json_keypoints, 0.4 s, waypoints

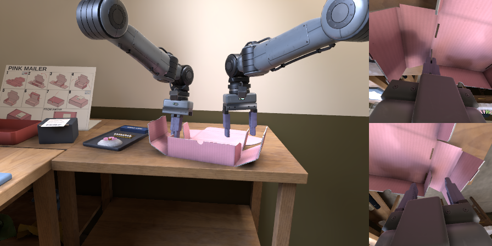R 242 -70 895, -7 -9 -99, 36 -93 6, 72. L 259 151 858, -22 2 -97, -9 -100 0, 2. Base. Camera -635 -127 1130, 94 26 -24, 27 -96 2
{"right": {"points": [250.2, -59.3, 1014.5, 225.4, -27.2, 892.5, 258.7, -112.6, 897.9]}, "left": {"points": [285.7, 148.2, 974.6, 258.0, 139.6, 857.7, 260.0, 161.5, 857.7]}, "base": [0.0, 0.0, 0.000]}

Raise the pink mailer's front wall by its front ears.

{"right": {"points": [228.9, -56.7, 1018.5, 208.2, -43.2, 892.4, 280.5, -97.5, 908.1]}, "left": {"points": [284.9, 148.2, 972.6, 259.3, 140.2, 855.2, 261.0, 160.2, 855.2]}, "base": [-0.1, 0.0, 0.000]}
